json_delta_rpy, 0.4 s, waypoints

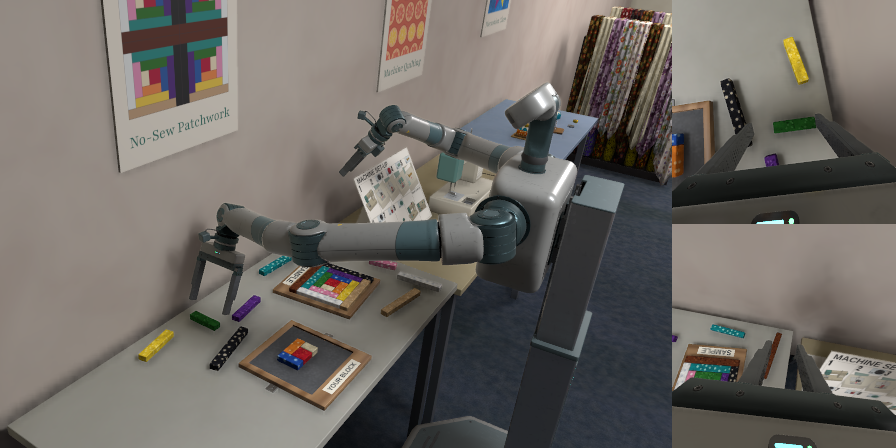R 695 -238 313, 57 0 -82, -1 -100 0, 45. L 791 391 80, 1 41 -91, 100 -6 -2, 115. Base. Camera -167 1520 1106, 40 -79 -46, -87 -48 7

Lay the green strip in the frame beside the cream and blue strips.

{"right": {"position": {"x": -0.1, "y": -0.2, "z": 0.1}}, "left": {"position": {"x": 20.9, "y": -2.0, "z": -27.0}, "rotation": {"roll": 0.0, "pitch": -0.6, "yaw": -0.4}}, "base": {"forward": 0.1, "left": 0.0, "turn_left": 0.0}}
